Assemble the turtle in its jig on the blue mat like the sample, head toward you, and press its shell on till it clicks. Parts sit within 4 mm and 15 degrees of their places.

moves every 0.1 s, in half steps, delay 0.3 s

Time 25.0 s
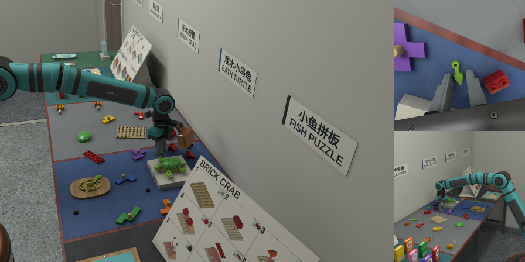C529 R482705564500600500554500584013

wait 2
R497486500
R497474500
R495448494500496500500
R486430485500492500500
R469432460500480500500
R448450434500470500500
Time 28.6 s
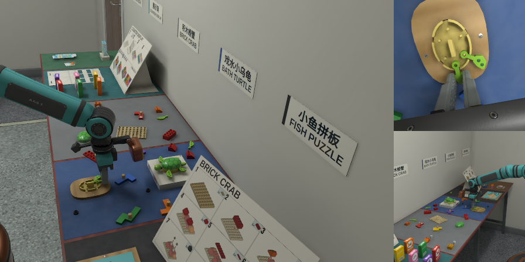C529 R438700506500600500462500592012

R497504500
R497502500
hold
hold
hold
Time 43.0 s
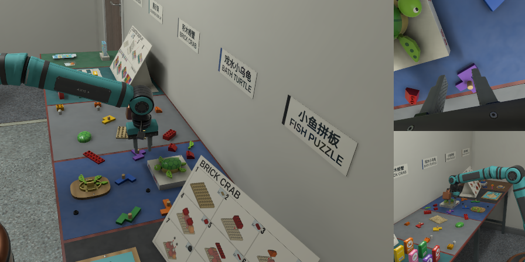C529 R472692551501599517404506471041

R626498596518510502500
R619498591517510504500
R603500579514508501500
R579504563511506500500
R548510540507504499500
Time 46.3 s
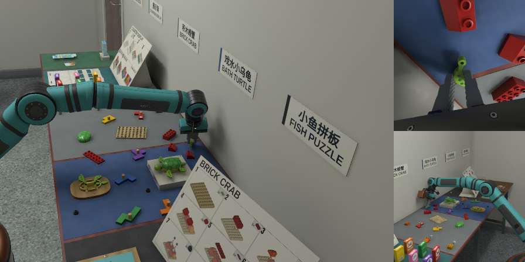C529 R513698583500594534401505486017

R383488434479582522500
R372494425479590522500
R369496422477594519500
R372496417478596515500
R374496412478598512500
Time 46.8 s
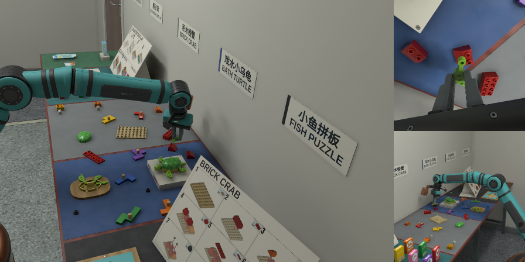C529 R493692571501597523407493536017

R377498407478598509500
R381498403479598506500
R388496396480598502500
R396496389479598498500
R403496383479598495500
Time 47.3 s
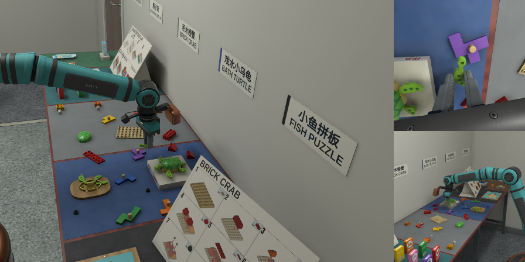C529 R465692551503600505457496590017

R410498379479598492500
R418496372479596489500
R421496369479596486500
R426496367481596482500
R429498367480596478500
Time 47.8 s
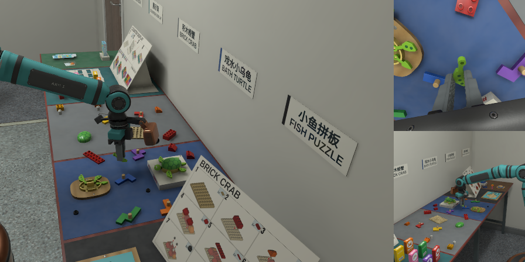C529 R444692526504599488530510595017

R435498373481590477500
R440500384481582477500
R454512409487564480500
R467524435489544485500
R483528464493524493500
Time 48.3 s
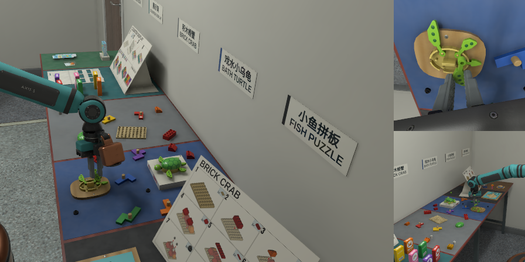C529 R429692498505596471585510551017

R494522484
hold
R497502500
hold
hold
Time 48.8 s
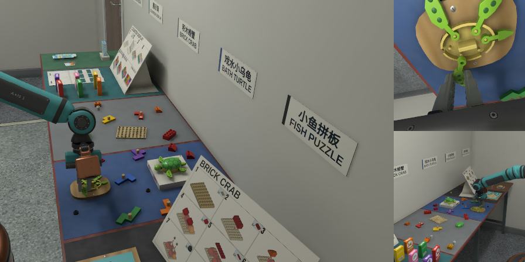C529 R425698489505594466595507532017

hold
R499498501501500499500
R499498501500500497500
R499500501500500494500
R497502500
R497502500
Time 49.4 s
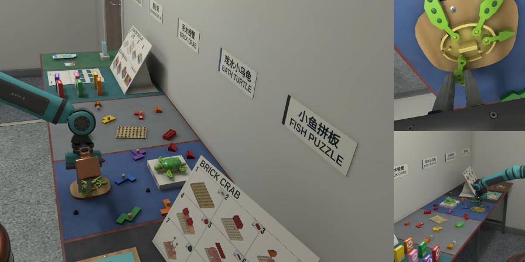C529 R425698489505594466595506532017

R497502500
R499502501
R499504501
R497506500
R497508500
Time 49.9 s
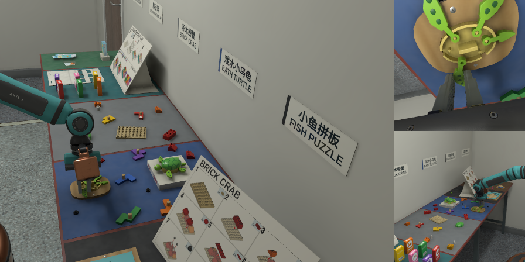C529 R425699489507594466595504532017

R497508500
R499506501
R499504501
hold
hold
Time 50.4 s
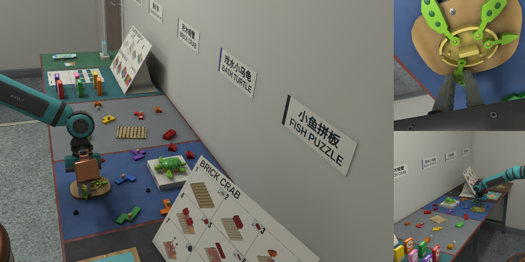C529 R425701489507594466595504532017

hold
R497496500500500500510
R497496500500500500507
hold
hold
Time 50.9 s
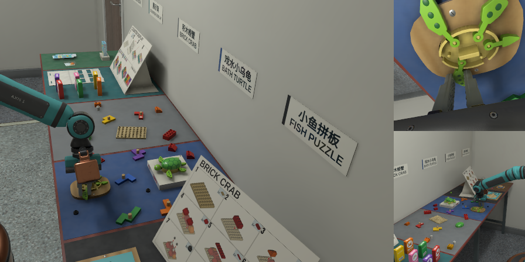C529 R425701489507594466595504532026

hold
R499488501
R501476501
R517456504501502499500
R536448507504506496519
R573456512507514496500
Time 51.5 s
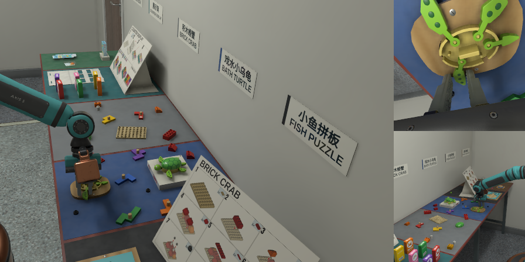C529 R425700489507594466595504532024

R606476514512522495500
R634492519514526495500
R649498521517528495500
R652498524517530495500
R655498524517532495500
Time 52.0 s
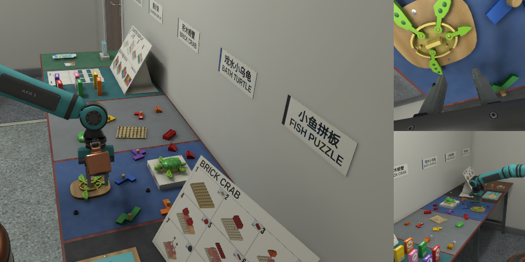C529 R442692491506596471598500521043

R653498522516532496500
R653496522516530496500
R653498522516530496500
R655498524516530496500
R655498524516532496500
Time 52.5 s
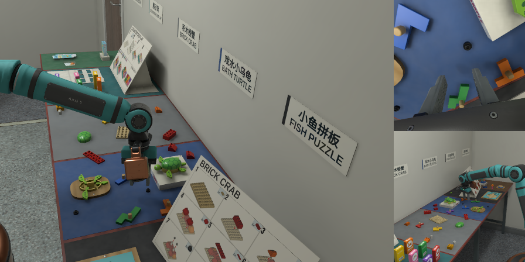C529 R477692496503598482600497497043

R653498525516532499500
R649496523516532499500
R643498523514528501500
R622500518511524500500
R594506514510518499500
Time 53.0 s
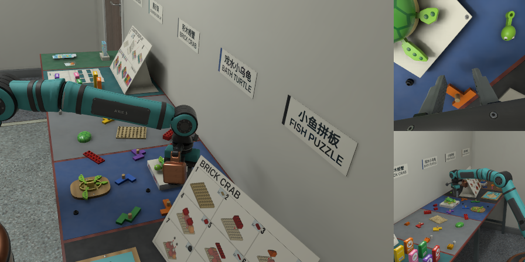C529 R511692501501600493596498473043

R556512508507512499500
R527516505
R508512503
R501506501500502500500
R497500500
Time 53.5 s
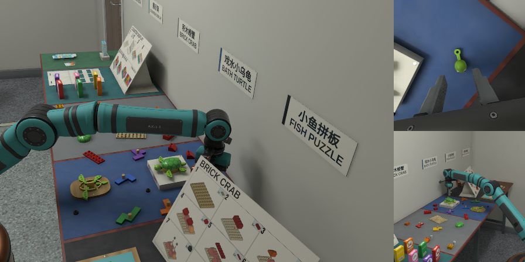C529 R531695504500600500592500461043

R497498500
hold
hold
hold
R497500500
R497504503500498500489
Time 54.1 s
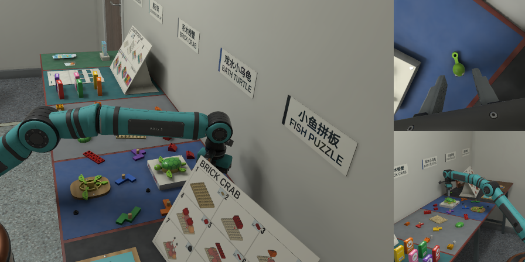C529 R531696504500600500592500460043

R497514503
R497524503
R497532500
R497532500
R497524500
R497516500
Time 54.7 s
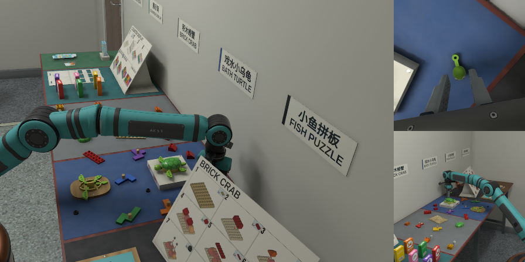C529 R531700504499600500592501461032

hold
hold
hold
R499496501500500500479
hold
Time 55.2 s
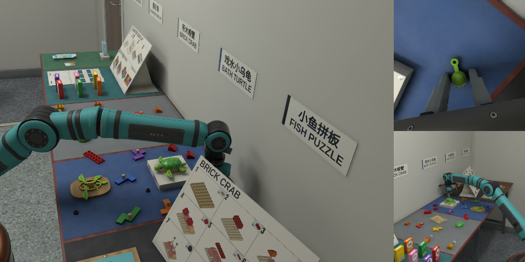C529 R531704504499600500592500461032

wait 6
R496496501
hold
hold
hold
R497488500
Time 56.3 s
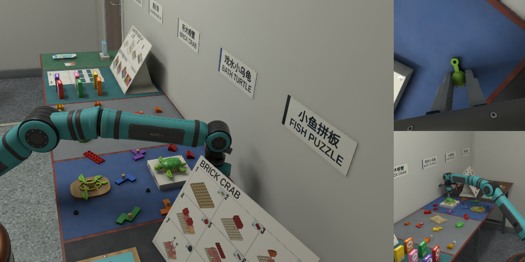C529 R531704504499600500592501461021

R496476498
R492452500
R483434496499502499500
R459434491500508497500
R431448484500514500500
R396468476500520500500
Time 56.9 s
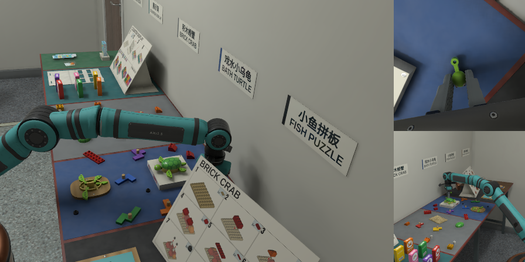C529 R531701504499600500592501461021

R374484472500524500500
R356494470500526500500
R350496469500528500500
R348496474500528500500
R348496476499528501500
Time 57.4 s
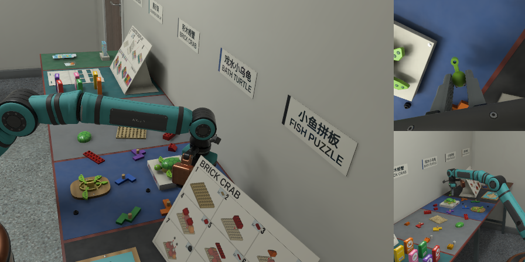C529 R512692500500600500586500449021

R347496481500528503500
R346496483500528503500
R346496489501528501500
R346494495500528500500
R346496500500528500500
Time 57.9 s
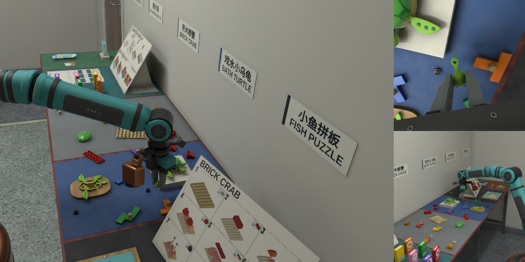C529 R482692495500600500574500433021

R347496505499528501500
R347496510500528503500
R348496512500528503500
R355500514501526501500
R366504511501524501500
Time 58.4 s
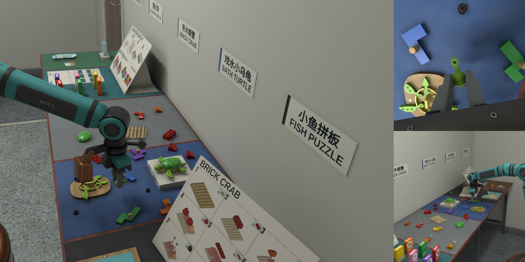C529 R445692494501600500556500417021

R396518508501518501500
R428528507500514500500
R460532504
R481522503
R494510500
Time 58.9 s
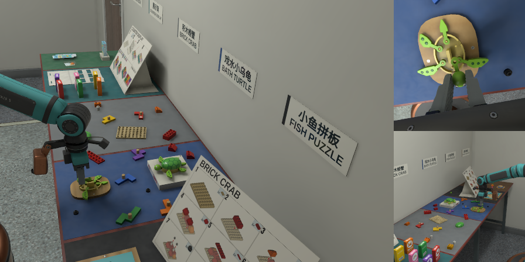C529 R417694496500600501541501409021

hold
hold
hold
hold
R499500501
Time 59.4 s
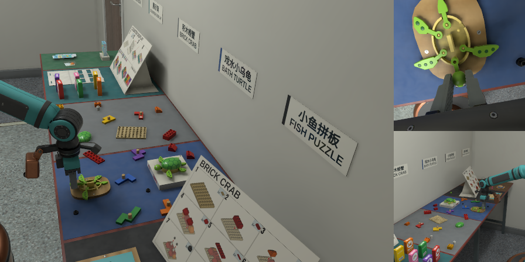C529 R414698496500600501538500408021

hold
R497502500
R497502500
R497504500
hold
R499504501
R497506500
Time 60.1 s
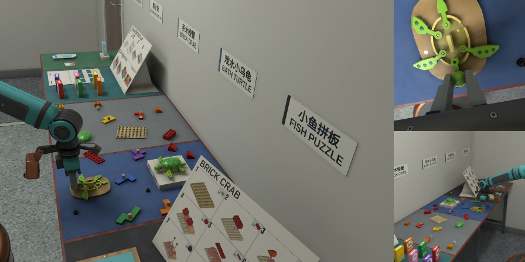C529 R414699496500600501538500408021

R497508500
R497508500
R497506500
R499504501
hold
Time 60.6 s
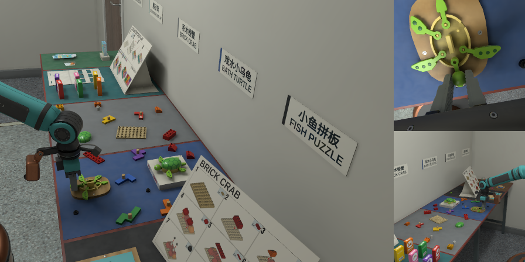C529 R414700496500600501538500408021

hold
hold
R497498500500500500510
R497498500500500500507
hold
hold
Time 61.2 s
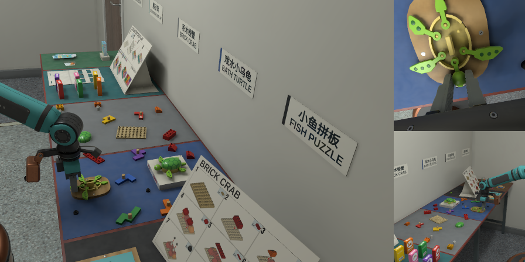C529 R414702497500600501538500408020

R500492500
R500480500
R506464500500494500500
R514448501499484499500
R535448500497462497510
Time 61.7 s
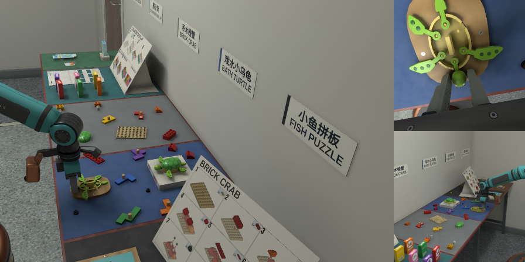C529 R414701496500600501538501408027

R559462500496436496500
R584482499495414494500
R600494500492398494500
R610496499490390493500
R613496499488386492500
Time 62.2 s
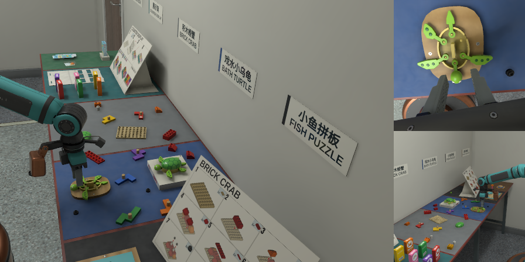C529 R421693496502600499561498421037

R613498499486386494500
R612498501485386495500
R610498499483388496500
R610496499483388496500
R612496498482388498500
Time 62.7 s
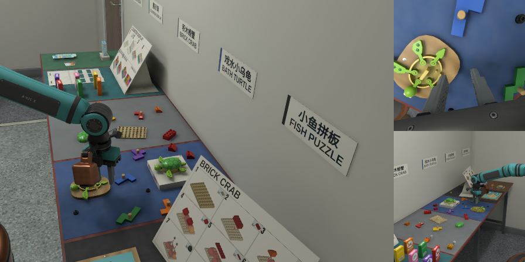C529 R446692496508600495599492493037

R613498499480386496500
R613498499479388498500
R612498498477388499500
R612496495474388502500
R612498492472388502500
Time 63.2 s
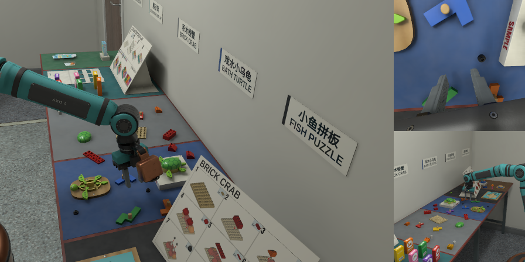C529 R468692496513599492575495566037

R612498492472390502500
R612496489470390503500
R611496485470390506500
R611496482467390506500
R609498476466390507500
